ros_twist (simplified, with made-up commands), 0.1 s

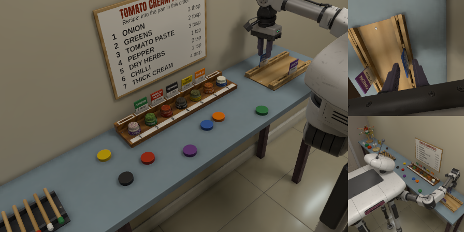R 681 -293 791, -7 0 -100, 100 1 -7, 27. Base. Camera 16 618 1379, 65 -43 -63, -61 -79 -8

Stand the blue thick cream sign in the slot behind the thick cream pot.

twist: {linear: {x: 0.002, y: -0.001, z: -0.008}, angular: {x: 0.00, y: 0.00, z: 0.00}}
gripper: {position: 0.000}
cmd_vel: {linear: {x: 0.000, y: 0.000}, angular: {z: 0.00}}
